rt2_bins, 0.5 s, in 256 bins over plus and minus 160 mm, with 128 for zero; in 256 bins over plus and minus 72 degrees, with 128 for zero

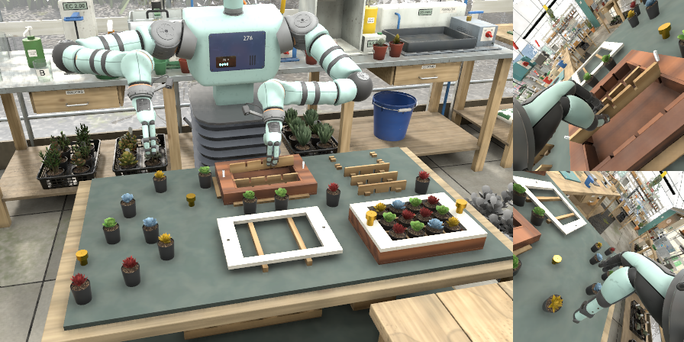R 498 -302 174, 0 0 -100, 100 0 0, 81, tips 13 -10 103, 18 89 104, 3 90 105. L 479 21 70, 8 -9 -99, -100 5 -9, 1, tips 13 -30 104, 17 -43 105, 3 -43 106. Base. Camera 1617 -262 699, -85 18 -49, 21 98 0

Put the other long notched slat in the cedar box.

0 128 128 128 128 128 128 0 128 128 128 128 128 128 128 128 128 128 128 126 125 127 127 255 127 127 128 128 128 128 128 128 128 128 128 128
